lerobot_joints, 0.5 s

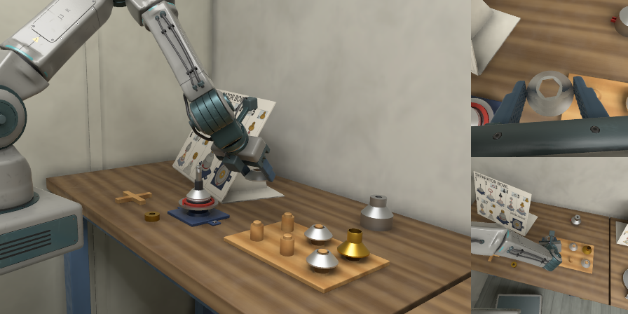R joints 1 42 -51 125 113 60 46, 526 -265 930, 74 4 -68, 6 -100 1, 57. Torso joints 523. Base. Camera -319 -883 1201, 76 61 -22, 63 -77 3
{"j1.pos": 0.8, "j2.pos": 42.4, "j3.pos": -50.6, "j4.pos": 124.8, "j5.pos": 112.9, "j6.pos": 60.4, "j7.pos": 45.9, "grip.pos": 52, "t1.pos": 523.5, "forward.pos": 0.0, "left.pos": 0.0, "turn_left.pos": 0.0}

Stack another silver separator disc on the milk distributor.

{"j1.pos": -16.7, "j2.pos": 28.9, "j3.pos": -53.9, "j4.pos": 139.6, "j5.pos": 118.9, "j6.pos": 50.5, "j7.pos": 41.5, "grip.pos": 48, "t1.pos": 524.3, "forward.pos": 0.1, "left.pos": 0.0, "turn_left.pos": 0.0}
